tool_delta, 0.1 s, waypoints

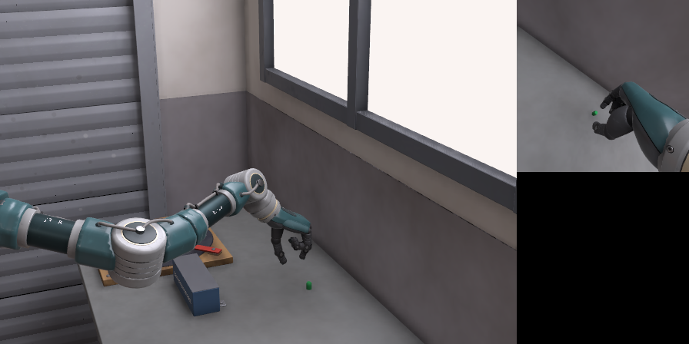R 64 701 1435, 5 100 3, 94 -6 34, 18, tips 15 23 125, 15 70 125, 6 44 74, -10 40 66, -22 39 60. Base. Camera 783, -1 33 94, 100 2 0

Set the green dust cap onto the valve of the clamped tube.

R480522529506501500499t500500500i500500500m500500500r500500499l501500500 B500500500
